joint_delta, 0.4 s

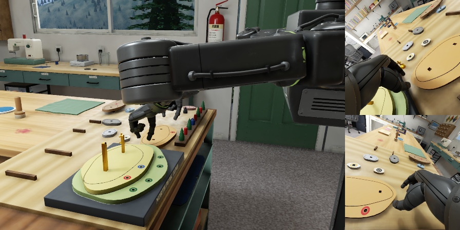R joints 91 64 -114 128 30 -58 114, 487 -203 58, 14 32 -94, 94 -35 2, 24, tips 13 14 105, 13 64 105, 5 37 63, -8 34 56, -17 33 50. L joints 86 29 -103 114 40 -70 94, 500 14 59, 2 -10 -100, -99 10 -3, 11, tips 13 -23 105, 13 -56 105, 5 -36 62, -8 -34 55, -18 -33 50. Torso joints 666. Base. Camera 197 739 366, 27 -92 -30, -96 -29 1

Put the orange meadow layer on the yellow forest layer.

R500496501497502499500499t500500500i500500500m500500500r500500500l500500500 L500503500502500501499501t500500500i500500500m500500500r500500500l500500500 B500500500
